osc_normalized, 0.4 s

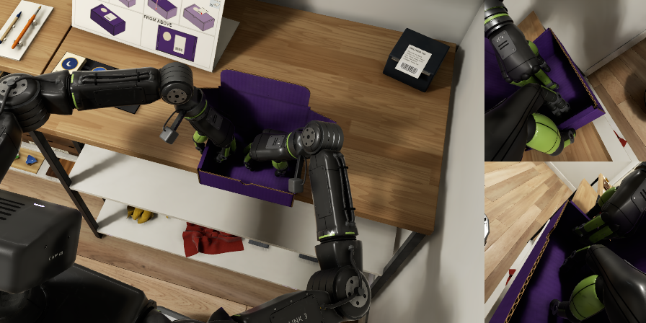R 523 -174 18, 10 1 -100, -2 100 1, 44, tips 16 18 125, 24 78 126, 6 77 125, -10 40 66, -22 40 59. L 498 -45 48, -3 21 -98, -14 97 21, 17, tips 15 -34 123, 24 -65 125, 6 -67 125, -10 -42 59, -22 -41 54. Base. Camera -35 -328 1068, 46 17 -87, 37 -93 1

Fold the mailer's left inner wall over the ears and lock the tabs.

[0.000, 0.000, 0.000, 0.000, 0.000, 0.000, 0.09, 0.000, 0.000, 0.000, 0.006, -0.002, 0.000, 0.000, 0.000, 0.000, 0.000, 0.000, 0.000, 0.000, 0.000, 0.000, 0.000, 0.000, 0.000, 0.000, 0.000, 0.000, 1.00, 0.007, -0.037, -0.017, -0.004, 0.018, -0.008, -0.001, 0.017, -0.008, 0.000, -0.003, -0.006, -0.003, -0.006, -0.011, 0.000, 0.001, 0.001]
